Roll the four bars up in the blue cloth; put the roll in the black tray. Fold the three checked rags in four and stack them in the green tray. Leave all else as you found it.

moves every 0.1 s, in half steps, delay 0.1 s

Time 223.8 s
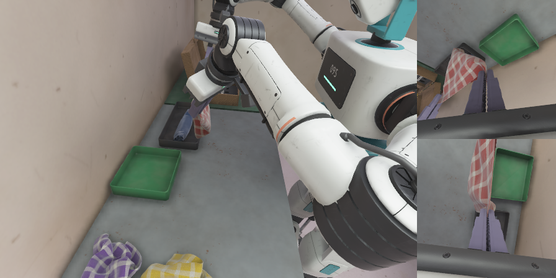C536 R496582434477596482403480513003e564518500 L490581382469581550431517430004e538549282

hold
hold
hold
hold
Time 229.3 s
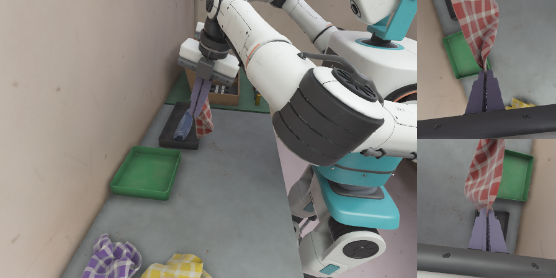C536 R496582435477596482403480513003e564518500 L490582383477596517593526476003e529535302

L500500500500492498500
hold
hold
R494500495502500500500 L494502497500498500500
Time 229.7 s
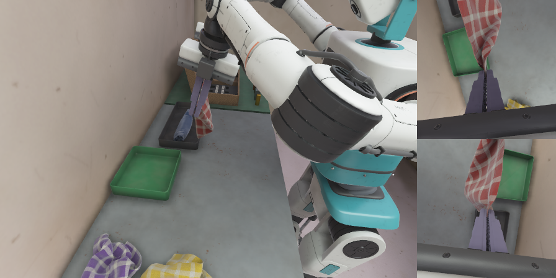C536 R496582435477596482403480513003e564518500 L490582383478596516595525482003e528534302

R487502492506500503500 L487504492498496500500
R477506487510502503500 L477506485496494502500
R470508483514502504500 L470508483494494503500
R464510480516502504500 L464512478492494503500
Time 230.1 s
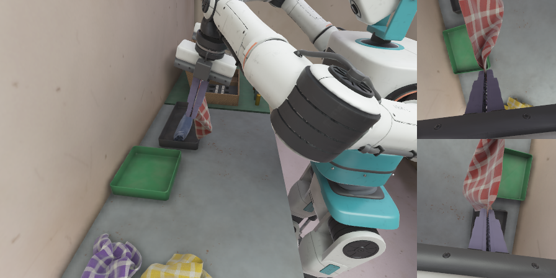C536 R493583433476596486403478513003e561517497 L488582381477596514595525484003e528534303

R460512477516502504500e468486442 L460514477490492503500
R462514480516502504500 L462514480492492503500
R466514482514502504500 L466516480494492503500
R475516485510502503500 L474518483496494504500
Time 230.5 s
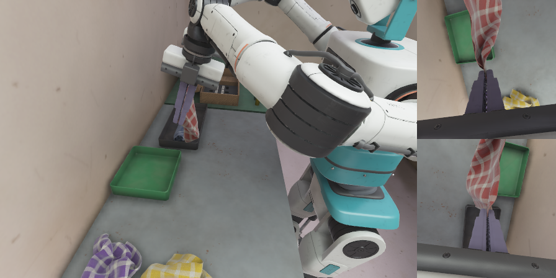C536 R485585428474597498404475511003e554515484 L479585377475596507596526487003e527535305

R483518490508500503500 L485520490496496504500
R496522496 L496522496
R506526499 L506526499
R514534500 L514534498
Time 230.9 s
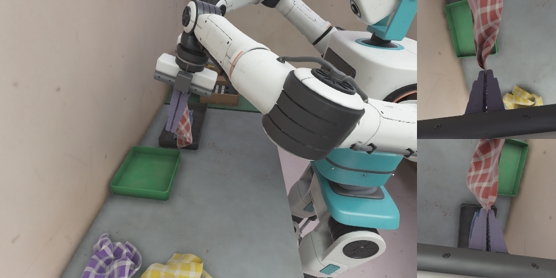C536 R481590426473596503404473510003e550516479 L476590374473596503595528489003e527536305

R520540498e501504508 L520540498
R524542499e503502506 L524542499
R527542497e501504506 L527542497500500498500
R529544495e499506508 L529546495
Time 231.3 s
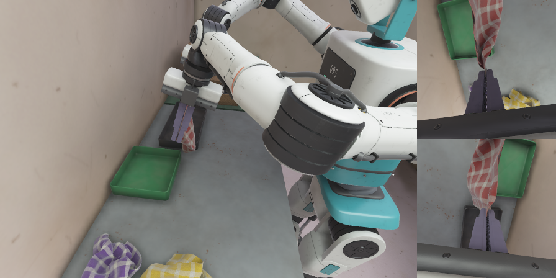C536 R485598426473596503404472510003e551517480 L480598374472596503595528489003e527540302

R533548496e499506508 L532546498
R539550496498500498500e497508506 L537548496500500498500
R543552497498500496500 L543552495500500496500
R547554495 L549554493500500496500
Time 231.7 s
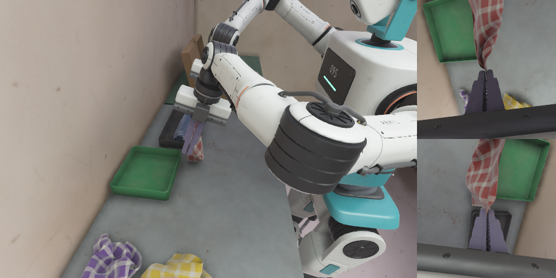C536 R493608425473596503404473510003e550518482 L487608373473596503596527489003e527544299

R553556494500500496500 L553558494498500496500e503516488
R557556494501500494500 L555558494499500494500
R557558494499500494500 L557556494499500494500
R559558493499500494500e491510493 L559556494501500494500
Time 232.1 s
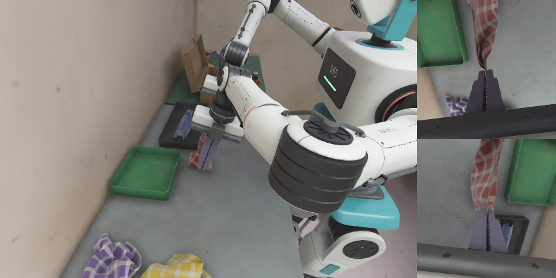C536 R502619424475597503404475510003e549521482 L496619372476597502596525489003e528548296

R561556493499500494500 L561556493501500494500
R559552493499500494500 L559554493499500492500
R559552494499500494500 L559552494499500492500
R557548494501500492500 L557548494499500494500
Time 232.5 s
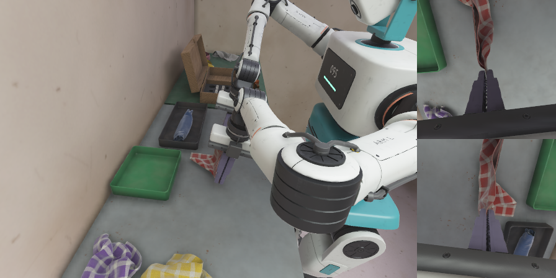C536 R515631422479598502403479511003e547524481 L509631370480598503597520489003e528554295

R555544494501500492500e483528492 L555544492499500494500
R551540494499500494500e484542502 L551540494501500494500
R549536495498500496500e486540502 L549536495501500494500
R547532495499500494500e488526497 L547532495499500494500
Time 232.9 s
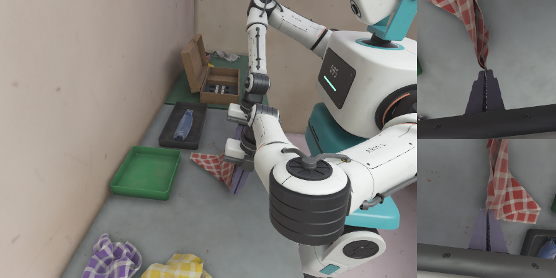C536 R529642421485599502402485511003e543530480 L523642369485599502598515489003e529559294

R547530495499500494500 L545530495499500494500
R547528495499500492500 L547528495499500492500
R547526495499500492500 L547526495499500492500
R545526495499500492500 L547526495499500492500
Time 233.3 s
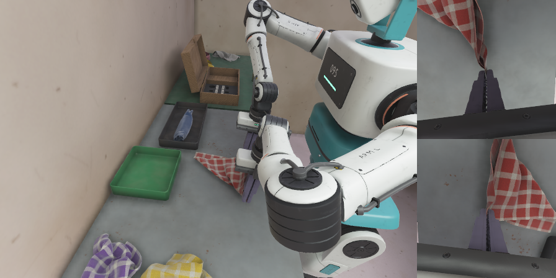C536 R539649420489599501401489511003e541536478 L533649368490599501599510488003e529564295

R545524495499498494500 L545524495499500494500
R539520494501500494500 L541520496501500494500e499510506
R535518496501500494500 L533516496501500494500e502510504
R525512497 L523512496e502510504
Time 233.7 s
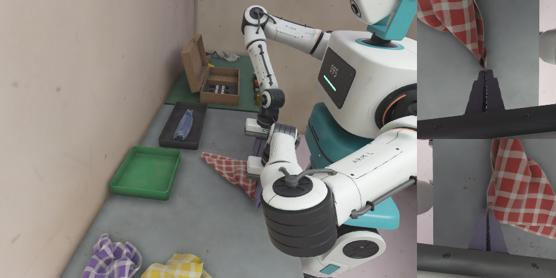C536 R548654419494600501401494511003e538541476 L543654367494600501599506488003e529568296

R514508500498500498500 L514508498498500496500
R506504501 L508504499
R502502500500500498500
hold
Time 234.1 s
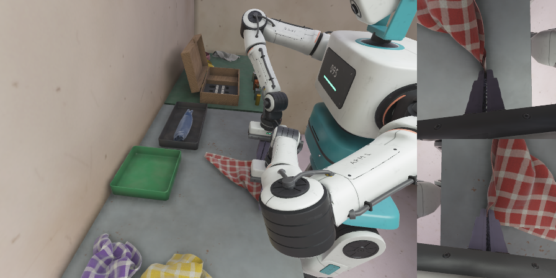C536 R552656419496600500401496511003e538543476 L546656366497600500599503488003e529569296

hold
R502500500500500500510 L502500500500500502510
R504500498500500500516 L504500500500500502516
R508500499 L506500499
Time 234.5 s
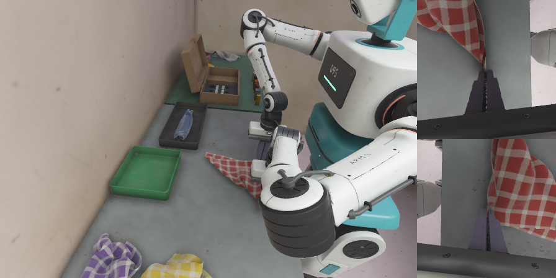C536 R552656419497600501401497511003e538543475 L546656366497600500599503488003e529569296

R510500499500500500525 L506500499500498498525
R510500499 L506500499
R512498499 L504498500
R514490500 L504486500501500494500
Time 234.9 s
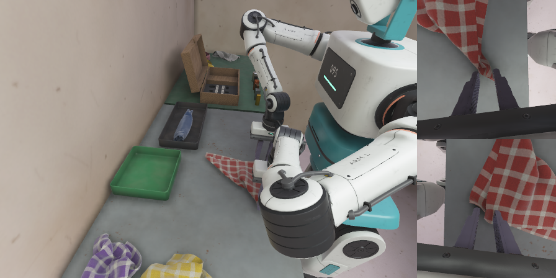C536 R554656418496600501401496511028e537543475 L548656366497600500599503489028e529570296

R512480497 L502472500499502488500
R510472497 L498462500498500486500
R508470501 L498458498498500484500
R506476503e508476505 L497460492499500488500
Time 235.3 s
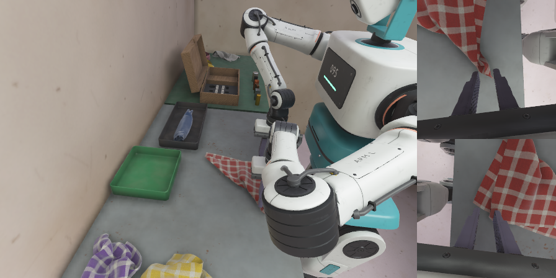C536 R557652418496600501401496511028e538541475 L548651366504600499599496489028e529566295

R502484504500500498500e507480507 L492464483499500494500
R499488508500500496500e509486513 L483468468
R497490512498500496500e512488521 L475468455500500498500
R496490516498500496500 L470470442500500496500
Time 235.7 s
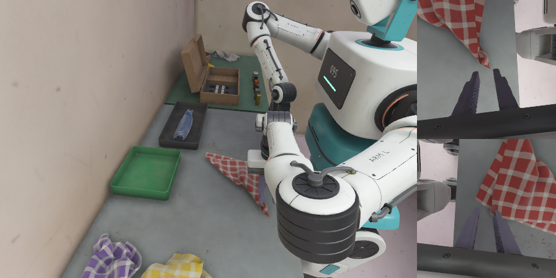C536 R557648419498600501401498511028e540537477 L546643362510600499599490489028e532561290

R498490518501500494500 L465470432
R496492520501500494500 L462470425498500498500
R496494518499500494500 L458472421498500498500e561480444
R496494516 L457474419498500498500
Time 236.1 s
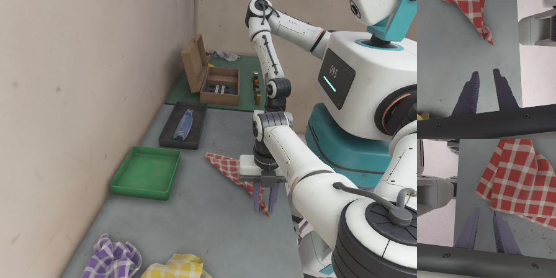C536 R556646423502600500401502511028e543535483 L539636348512599499599488489028e543557275

R496496514500500496500 L459478419
R499498512 L462480421
R497498508500500498500 L462480427
L467482438498500498500
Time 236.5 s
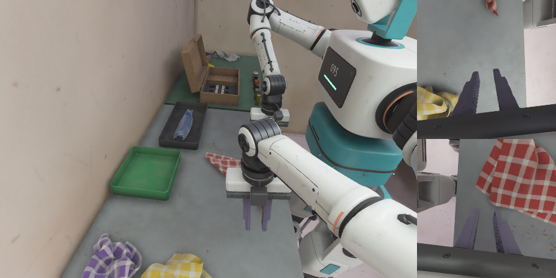C536 R556645426505600499401505511028e545534487 L530631331513599499598487489028e556555265

L474486449
R500500500 L480492464
L489496477
L493498489
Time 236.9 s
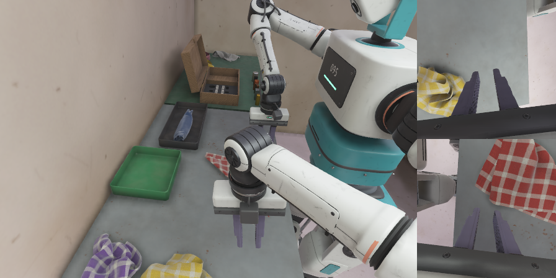C536 R556645426505600499401505511028e545534487 L524628319514599499598486489028e562555262

hold
L500500500
hold
L502500502
